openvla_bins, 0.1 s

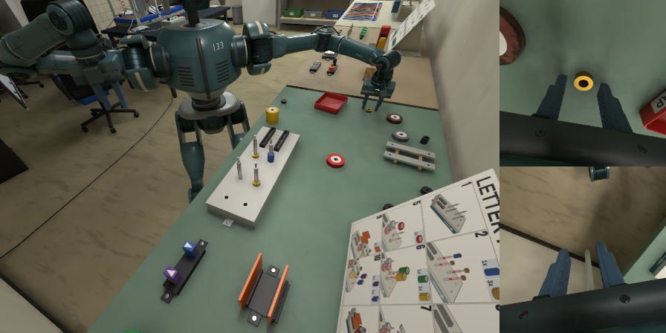R -380 -177 635, 6 71 70, 97 -20 12, 33. L 521 -258 970, 14 56 82, -90 -28 34, 40. Base. Camera 542, -5 -71 -70

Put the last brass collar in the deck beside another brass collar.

128 128 128 128 128 128 77 128 129 129 128 128 128 94 128 128 128
